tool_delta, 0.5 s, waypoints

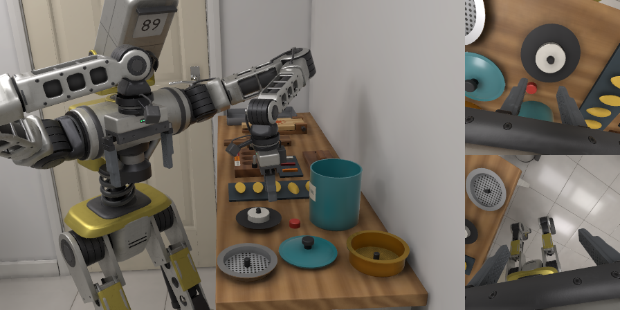R -186 351 839, 0 100 0, -72 0 -70, 110. L 79 510 1058, 9 100 1, -6 -1 100, 48. Base. Camera 603, -1 36 93, 100 3 0

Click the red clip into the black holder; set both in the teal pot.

R500500500 L437483508497483479500 B500500500
